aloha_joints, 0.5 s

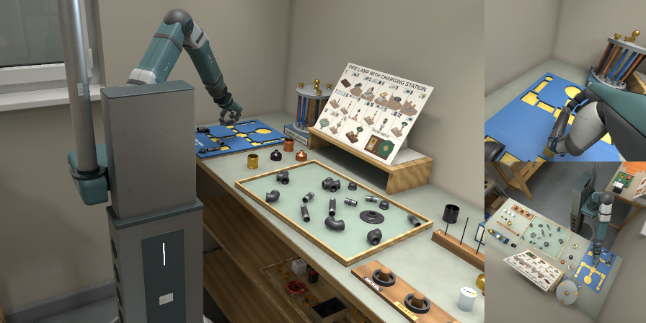R joints 60 36 108 -7 39, 398 -511 87, 42 3 -91, 1 -100 -3, 33, tips 14 14 124, 15 79 125, 6 45 62. Torso joints 664. Base. Camera -1248 366 743, 79 -46 -41, -49 -87 3
[1.040, 0.630, 1.890, -0.118, 0.675, 0.35, 0.014, 0.014, 0.124, 0.015, 0.079, 0.125, 0.006, 0.045, 0.062, 0.664, 0.000, 0.000, 0.000]

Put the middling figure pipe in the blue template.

[1.040, 0.753, 1.881, -0.240, 0.697, 0.19, 0.015, 0.033, 0.121, 0.017, 0.061, 0.122, 0.006, 0.045, 0.062, 0.664, 0.000, 0.000, 0.000]
